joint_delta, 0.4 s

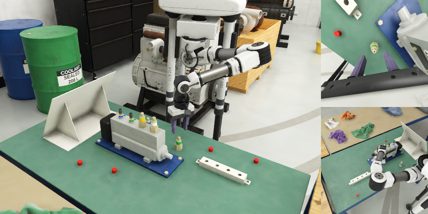R joints -69 106 99 134 84 72 -107, 586 23 114, -1 -1 -100, 71 -71 0, 50. Torso joints 668. Base. Camera 1612 250 809, -83 -26 -48, -30 95 1

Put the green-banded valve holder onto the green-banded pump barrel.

R509491527502531488477500 B500500500
